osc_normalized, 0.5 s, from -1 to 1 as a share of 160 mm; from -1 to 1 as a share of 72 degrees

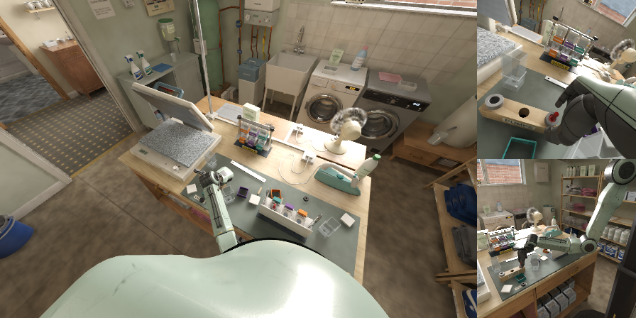R 490 407 91, 3 21 -98, 99 -14 0, 33, tips 20 20 149, 20 92 150, 8 52 89, -13 49 80. Base. Camera 95 40 944, 54 33 -78, 53 -85 0

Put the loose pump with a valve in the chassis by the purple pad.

[0.001, 0.002, -0.086, 0.000, 0.000, 0.000, 0.61, -0.001, 0.028, 0.000, 0.004, -0.055, 0.000, 0.000, 0.000, 0.000, 0.000, 0.000, 0.000, 0.000, 0.000, 0.000]
